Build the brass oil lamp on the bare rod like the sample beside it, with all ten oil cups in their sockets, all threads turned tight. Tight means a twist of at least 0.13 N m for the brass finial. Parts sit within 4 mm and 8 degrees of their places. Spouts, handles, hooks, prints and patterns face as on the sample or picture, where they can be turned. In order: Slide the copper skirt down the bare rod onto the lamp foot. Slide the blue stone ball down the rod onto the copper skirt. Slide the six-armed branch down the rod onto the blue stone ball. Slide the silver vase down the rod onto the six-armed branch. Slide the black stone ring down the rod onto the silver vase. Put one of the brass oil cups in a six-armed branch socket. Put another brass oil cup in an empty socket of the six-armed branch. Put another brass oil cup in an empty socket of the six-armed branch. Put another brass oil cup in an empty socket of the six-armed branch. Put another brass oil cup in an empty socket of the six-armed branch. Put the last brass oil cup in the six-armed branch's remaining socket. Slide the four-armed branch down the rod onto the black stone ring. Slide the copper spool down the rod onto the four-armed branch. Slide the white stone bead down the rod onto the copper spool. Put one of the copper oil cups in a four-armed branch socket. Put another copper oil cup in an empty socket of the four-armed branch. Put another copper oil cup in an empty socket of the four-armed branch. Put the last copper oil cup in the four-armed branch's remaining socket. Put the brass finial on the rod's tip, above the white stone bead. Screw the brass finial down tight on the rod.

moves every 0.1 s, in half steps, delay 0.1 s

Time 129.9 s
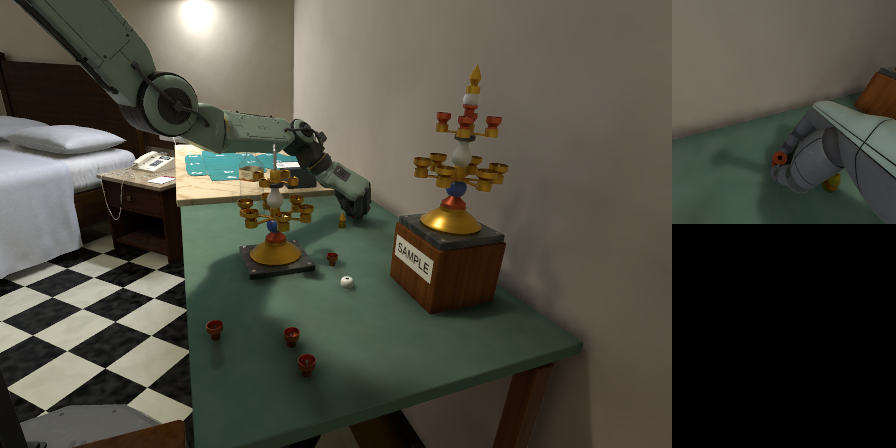C522 R518586494518591538590500456003t520539648i522569650m508553586r487548576e427515416

Rt500505499i500497499m500500496r500500497
Ri500496499m500500496r500500497
R499498498m500500496r500501497
R497484495500496500500
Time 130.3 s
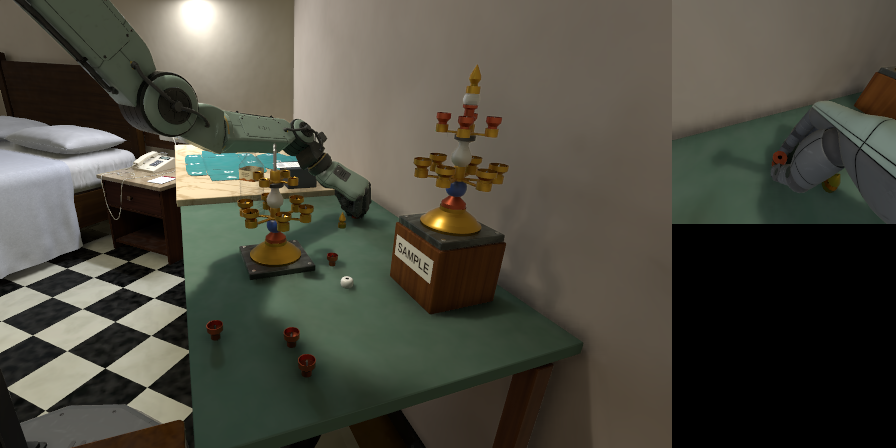C522 R518586494518591538590500456004t520539649i521570650m508553582r487549572e427515416

R493470488500490500500
R488458477499486498500r500501499
R482452469499484498500i501494498m500500499
R478448467500482500500
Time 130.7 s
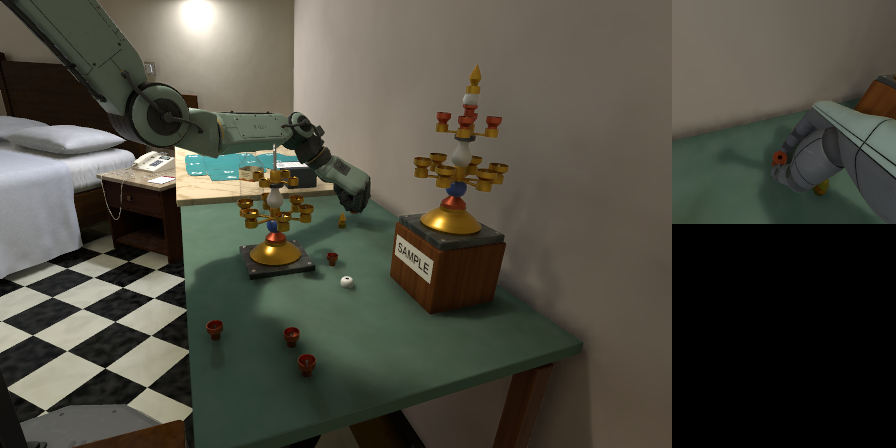C522 R516581491516591539593500462004t519539649i521570650m508553579r487550571e423520411

R475446461500482500500t501507498i501493498m500501498r500501499
R473444455500480500500t501508498i501493498r500501498
R470442450500478500500t502510497i502491497m500501498
R467436445502476499500t502511497i502489497
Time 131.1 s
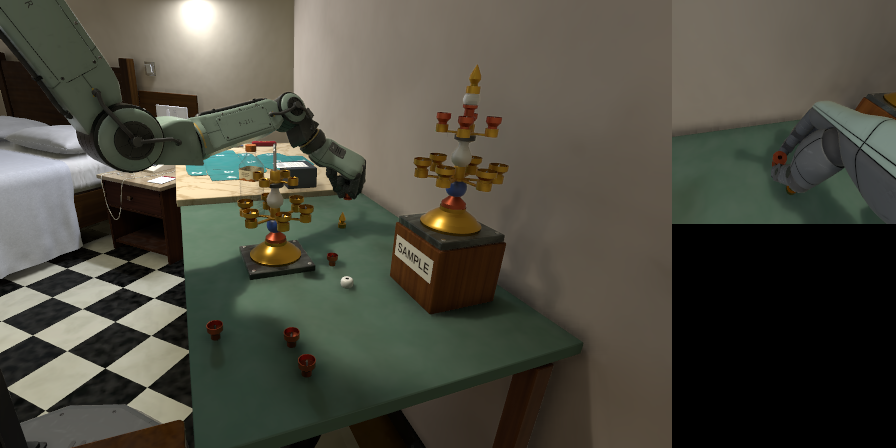C522 R510567481510591541598499478004t519539648i521570650m508554577r487551569e415528396

R464434440500474500500t502512496i502489496r500500499
R462434436501474502500m500500499
R459436436501474502500
R457438432500472500500
